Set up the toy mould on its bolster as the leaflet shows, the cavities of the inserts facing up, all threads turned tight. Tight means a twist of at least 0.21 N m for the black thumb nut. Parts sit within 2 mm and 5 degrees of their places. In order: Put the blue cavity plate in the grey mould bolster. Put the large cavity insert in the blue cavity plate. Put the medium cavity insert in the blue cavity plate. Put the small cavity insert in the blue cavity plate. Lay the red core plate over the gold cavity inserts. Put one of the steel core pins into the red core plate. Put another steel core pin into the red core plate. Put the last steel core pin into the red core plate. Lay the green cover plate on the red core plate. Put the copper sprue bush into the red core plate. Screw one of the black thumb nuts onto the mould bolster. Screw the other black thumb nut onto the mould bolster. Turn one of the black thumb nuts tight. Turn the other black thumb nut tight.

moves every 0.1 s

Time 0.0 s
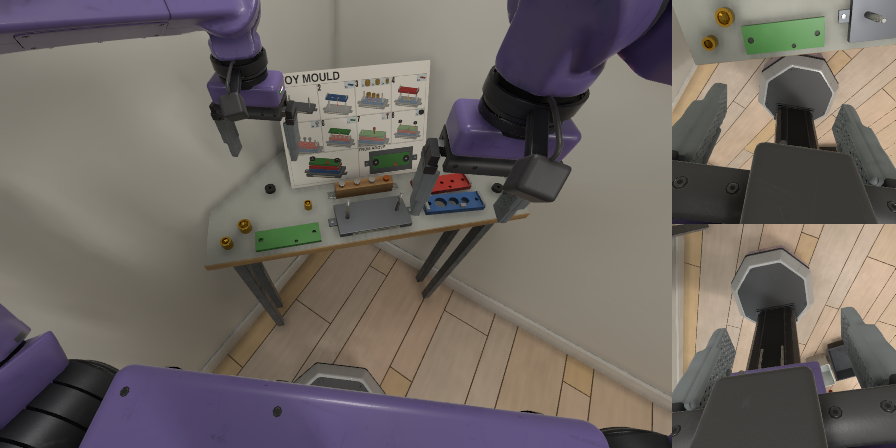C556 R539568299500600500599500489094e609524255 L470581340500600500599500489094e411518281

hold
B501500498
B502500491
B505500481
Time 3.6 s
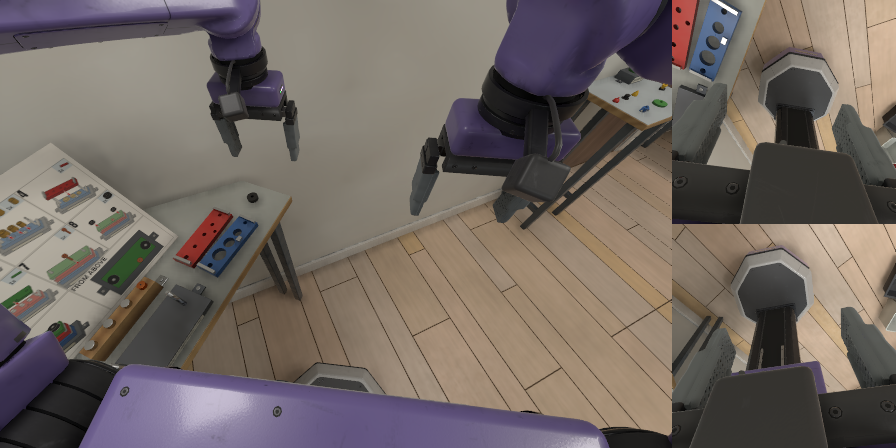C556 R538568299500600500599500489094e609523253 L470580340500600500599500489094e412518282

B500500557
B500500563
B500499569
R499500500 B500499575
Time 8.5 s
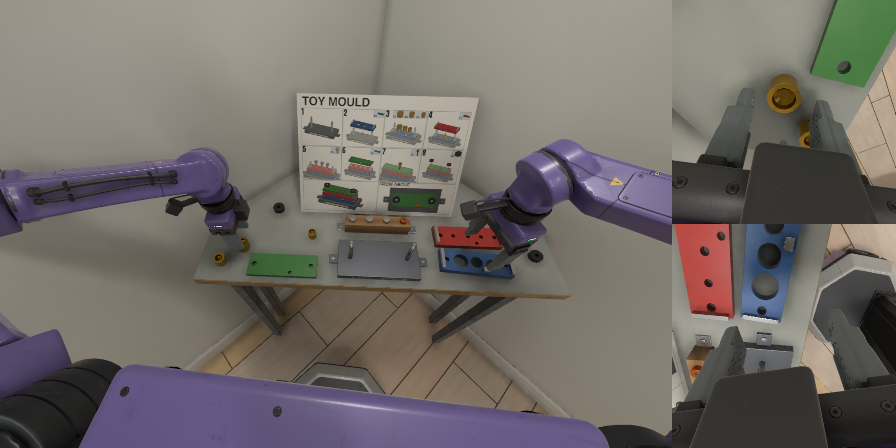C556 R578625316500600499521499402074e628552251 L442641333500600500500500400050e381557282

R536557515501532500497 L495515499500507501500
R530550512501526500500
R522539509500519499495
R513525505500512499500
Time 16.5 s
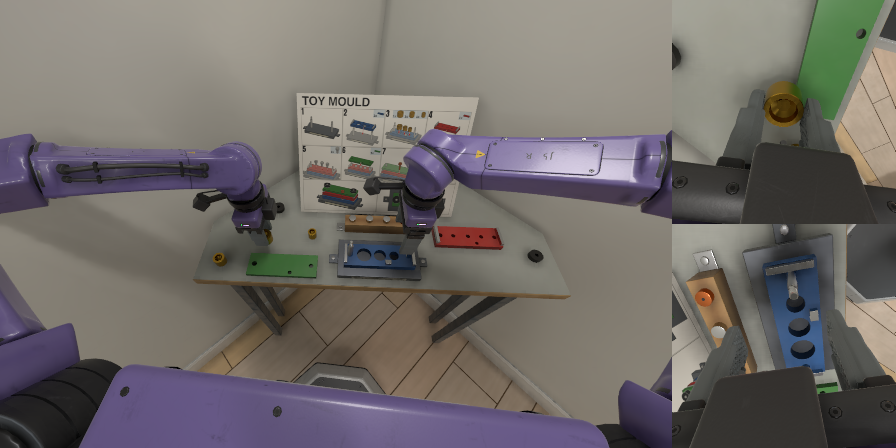C556 R541625326500600500496500400071e606545280 L461634330500600500495500400033e392550292

R566507519 L568474491e550475527
R566515519 L568475492e553477524
R565521518 L569478491e555480522
R563526518 L569480492500499500500e558483519
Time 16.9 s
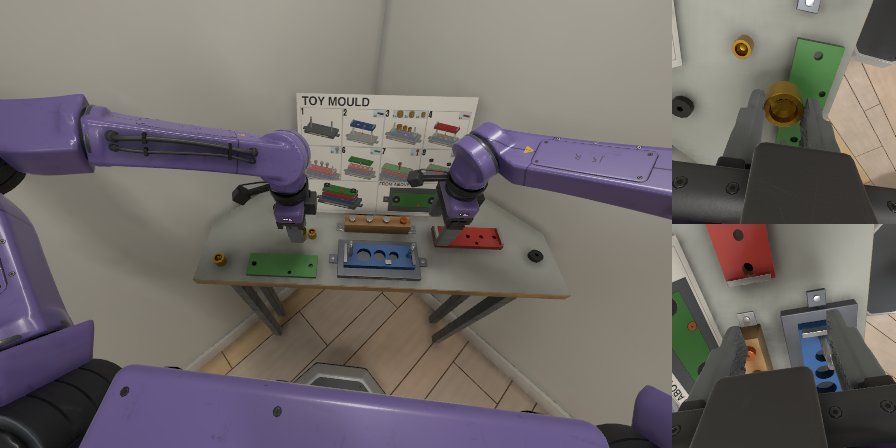C556 R562628332499600500497500400071e615548272 L483626328500600500495500400033e409542300

R562530517 L570482491e560486516
R558532516 L570486492e561490513
R548531513 L569493492e561496511
R535526510 L564504492e558503510
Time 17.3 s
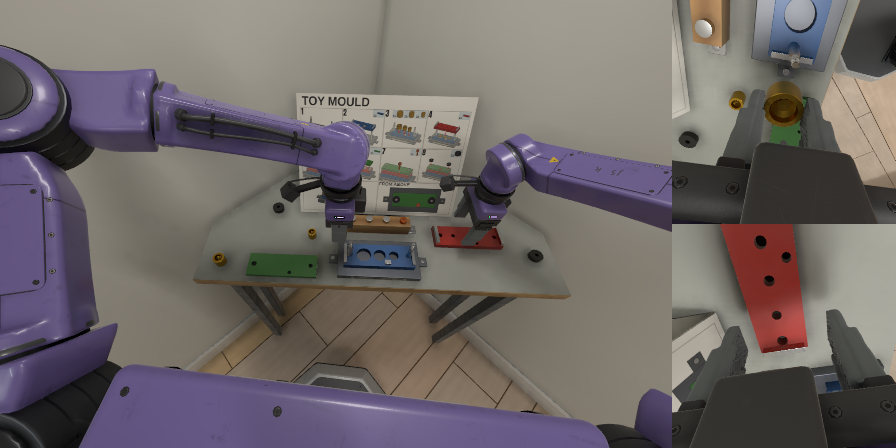C556 R580638337499600500497500400071e620554269 L505621325499600500496500400033e429538305

R521518506 L547522494e545512510
R511510503 L528537497501500499500e531519511
L512543500
L503539501
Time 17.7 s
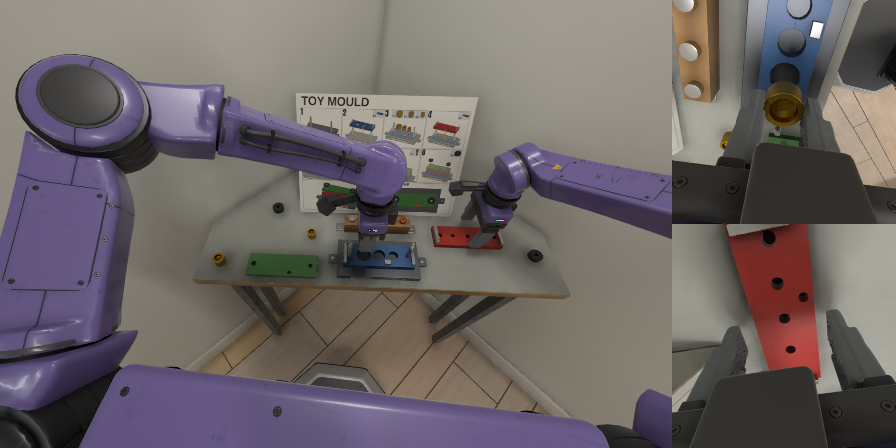C556 R586643339500600500496500400071e620556269 L517630323499600500496500400033e441543308

R499500500500501500500 L500528501
L499517501
R500500500
hold
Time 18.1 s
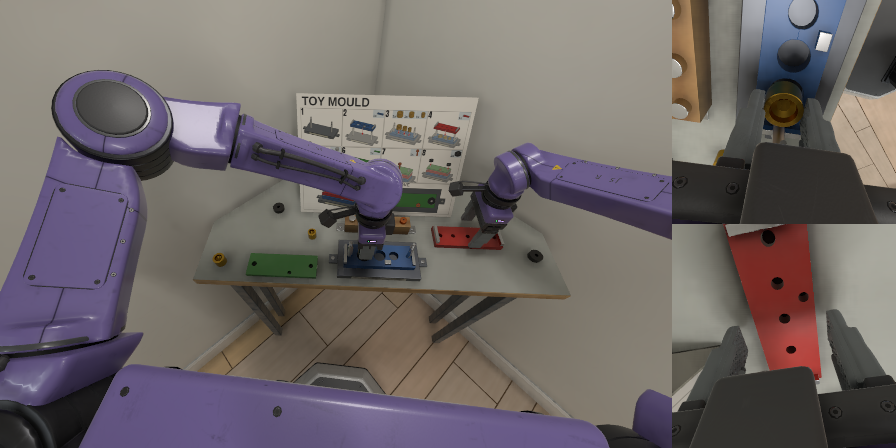C556 R586643339500600500496500400071e620556269 L518638323500600500496500400033e443546310

hold
L499500500
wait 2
L499500499
L499501498499500500500
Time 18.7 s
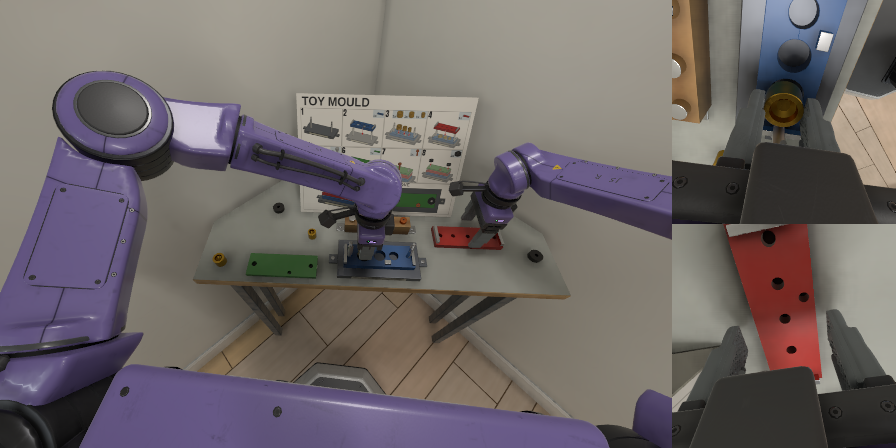C556 R586643339500600500496500400071e620556269 L518638323500600501496501400033e443546310

L499502498
L499503498
L499503499
L500505499
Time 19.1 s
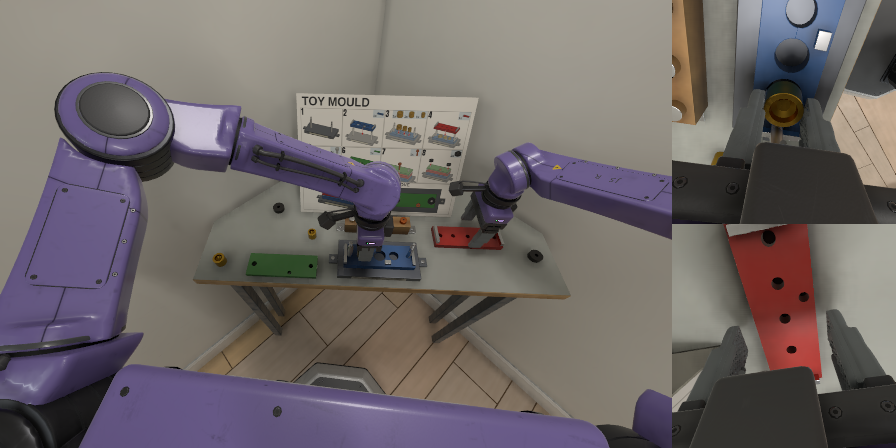C556 R586643339500600500496500400071e620556269 L517639323500600500496500400033e443546310

L500507500
L500510500
L500511500
L500510500
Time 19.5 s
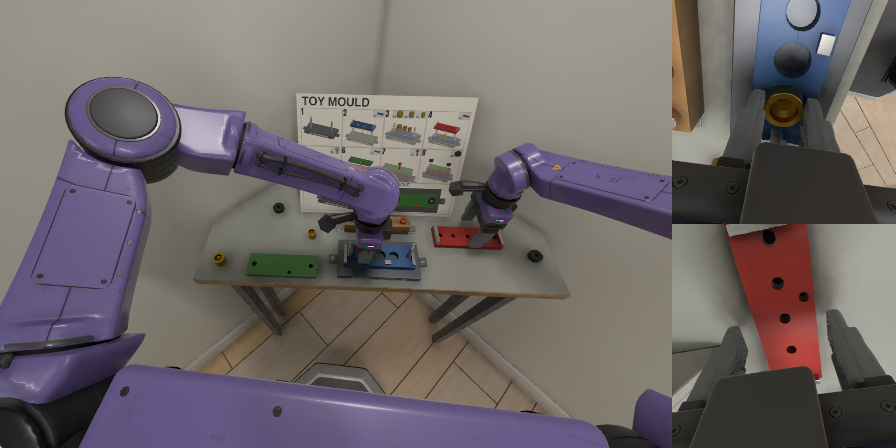C556 R586643339500600500496500400071e620556269 L517642323500600500496500400033e444548311

L500507500
L500503500
hold
hold
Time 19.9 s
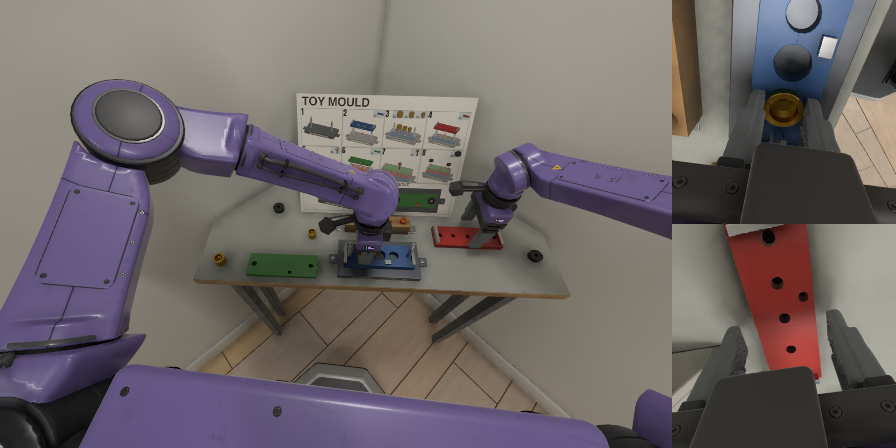C556 R586643339500600500496500400071e620556270 L517643323500600500496500400033e445549311

L500501500500500500517
hold
hold
hold
L500497500
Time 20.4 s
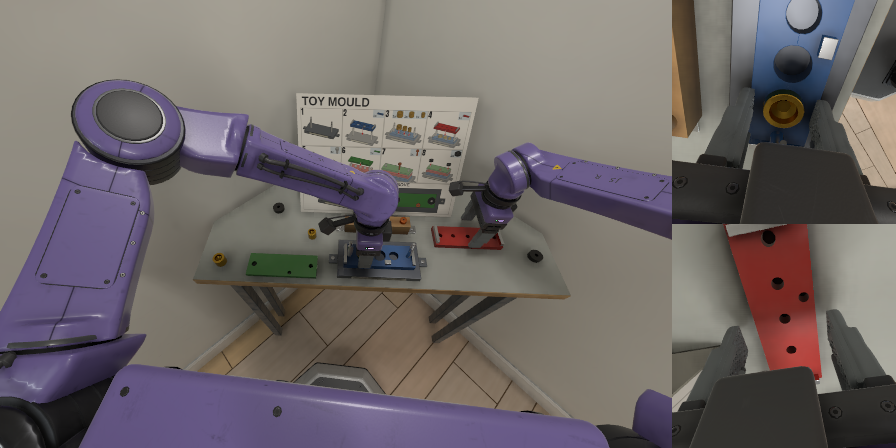C556 R586643339500600500496500400071e620556270 L517644323500600500496500400050e445549311

L500486500e495497499
L500472500
L499458500
L497453499
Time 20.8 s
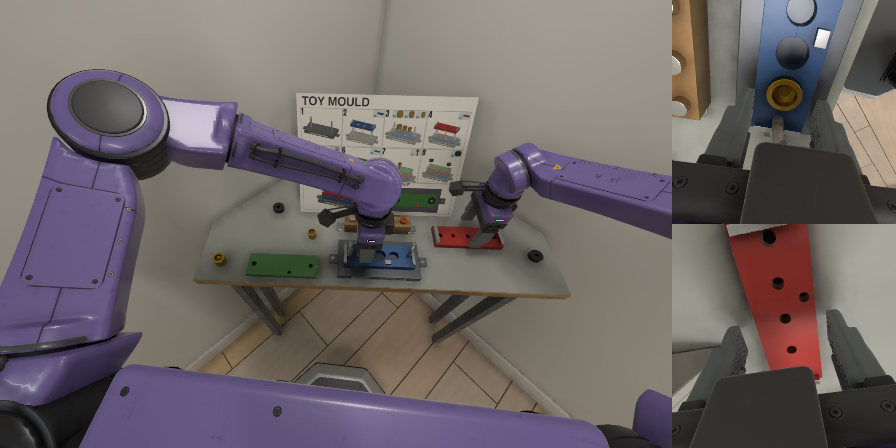C556 R586643339500600500496500400071e620556269 L517635323500600500496500400050e443546310

L486460499
L471473499e468486492
L453487500e454492492
L441497500e444498491
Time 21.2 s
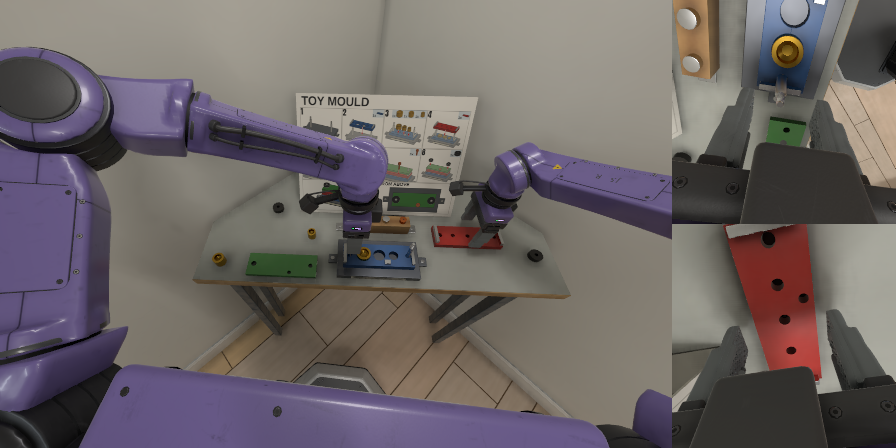C556 R586643339499600500496500400071e620556270 L508626323500600500496500400050e433540307

L433504499e439501487
L431508498e437505484
L431510498e438508480
L431512499499500501497e439512477
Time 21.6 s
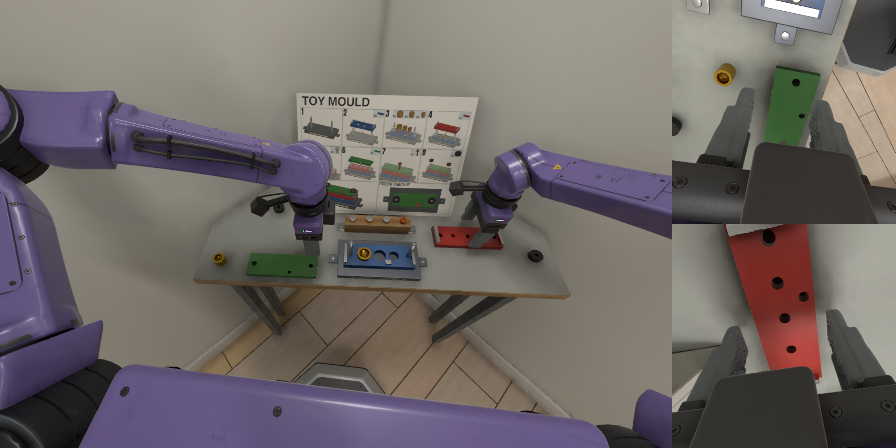C556 R586643339500600500496500400071e620556270 L486628323501600500496500400050e413541302

L430513499e440515472
L430514499e441519468
L430515499500500500500
L431516499
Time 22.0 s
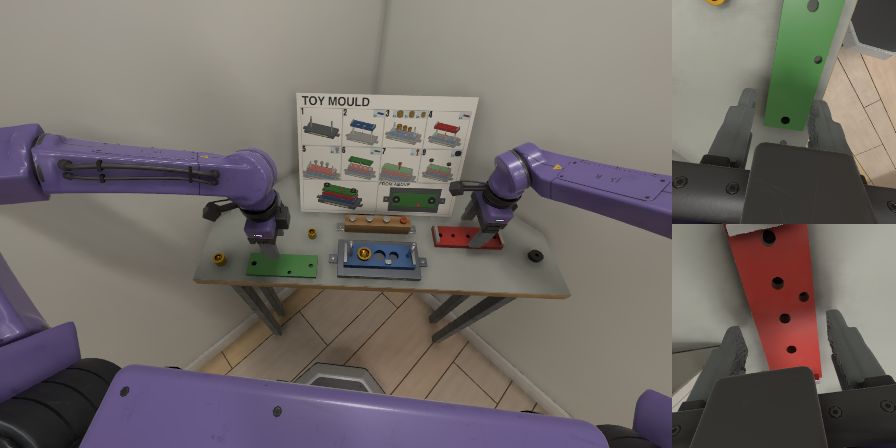C556 R586643339500600500496500400071e620556269 L464632323501600500496500400047e394546292

L431517498
L432518498
L432519498e459542451
L435520499500500501497
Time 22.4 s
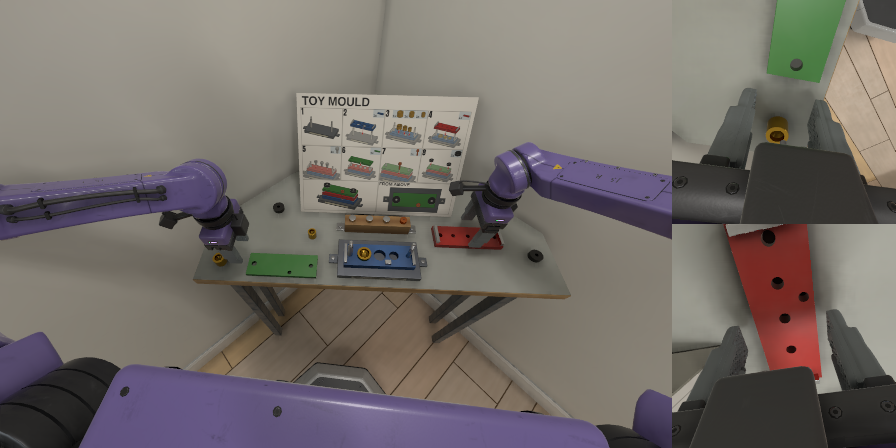C556 R586643339500600500496500400071e620556269 L442637322502600500496500400047e378557277

L445520499
L458519499
L473514499
L485509500
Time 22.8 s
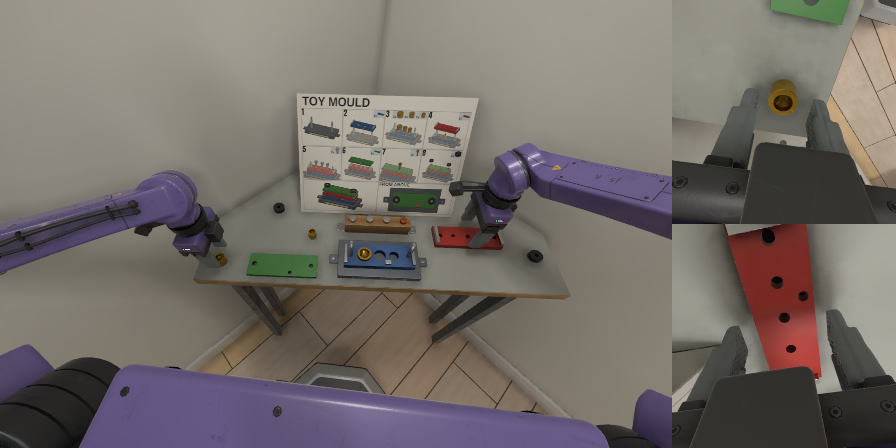C556 R586643339500600500496500400071e621556270 L429643322501600500496500400044e371568265

hold
hold
hold
hold
L499507500500500501500
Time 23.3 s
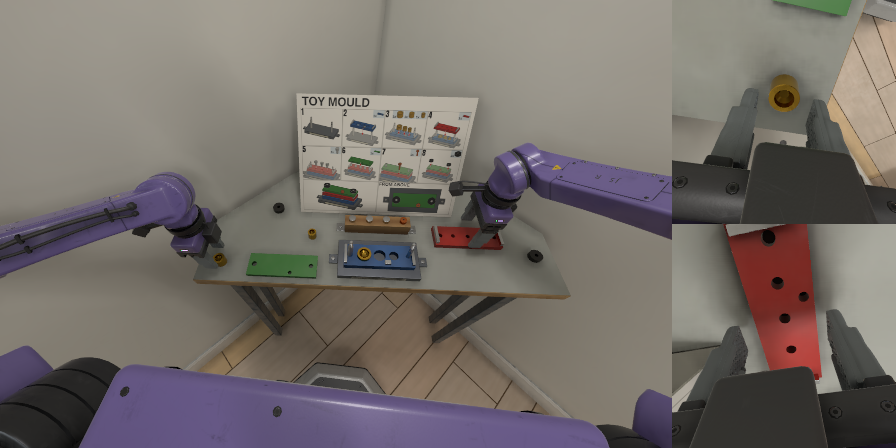C556 R586643339500600500496500400071e620556270 L428644322501600500496500400044e370569264

L499513500
L499513500
hold
hold
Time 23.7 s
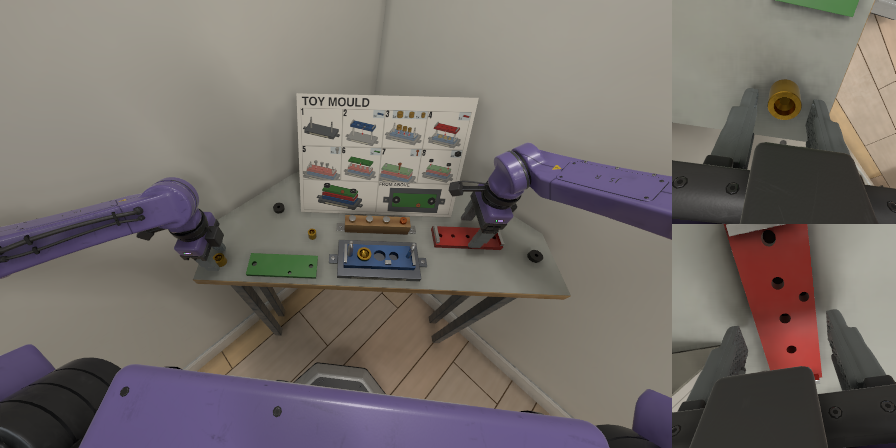C556 R586643339500600500496500400071e620556269 L427647322500600500495500400044e371569265

L500500499500500500500
hold
L500500500
L500500500500500500460
L500500500500500500460
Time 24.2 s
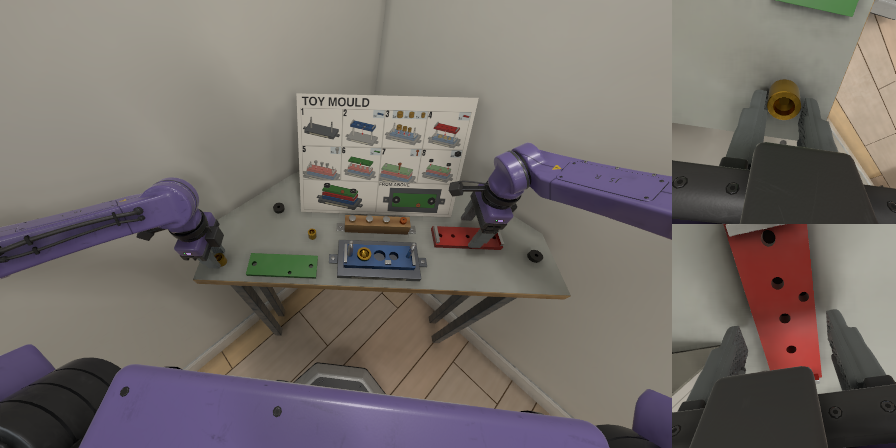C556 R586643339500600500496500400071e620556270 L427647322500600500495500400027e371569265

L500500500500500500470
hold
L503494500
L508483500
L520472501500501500500
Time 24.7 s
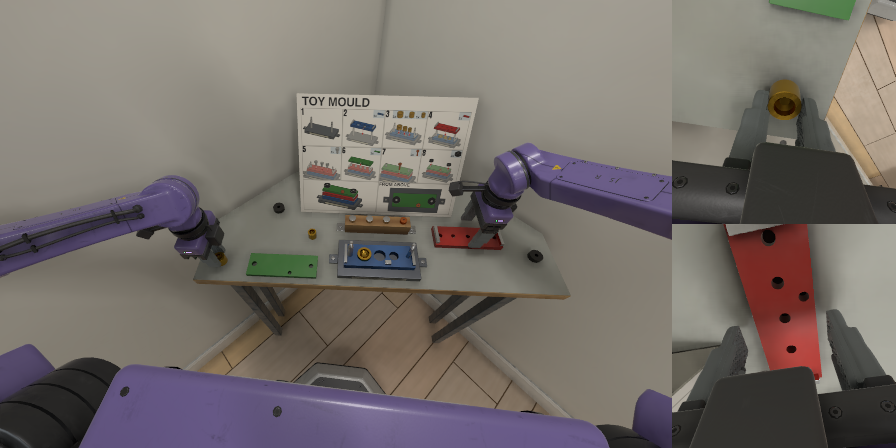C556 R586643339500600500496500400071e621556269 L429645322500600500496500400027e371568265

L536465501500502500500
L551464500500503500500
L561466500500503500500
L565470500499503500500e537457545
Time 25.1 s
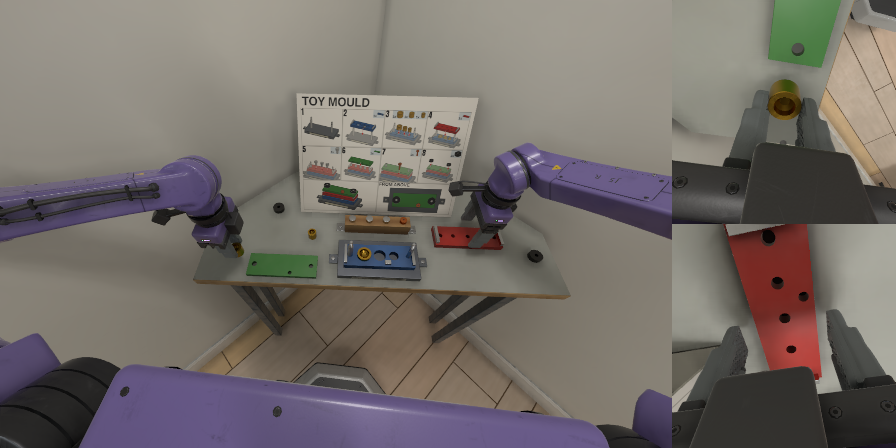C556 R586643339500600500496500400071e620556270 L444634322499600500493500400027e376558275

L567474500500503499500e544460544
L568477500500504499500e548466542
L569479500500504499500e552469539
L570481500500504499500e555473536
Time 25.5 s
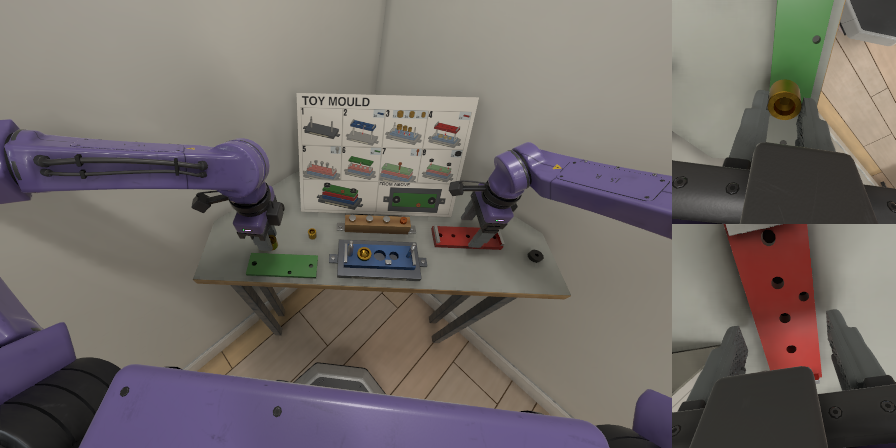C556 R586643339500600500496500400071e621556270 L466626323499600500489500401027e392545289

L571483501500503499500e558478533
L572486501500503499500e560483530
L572488501500504499500e561487527
L572491500500504499500e563492523
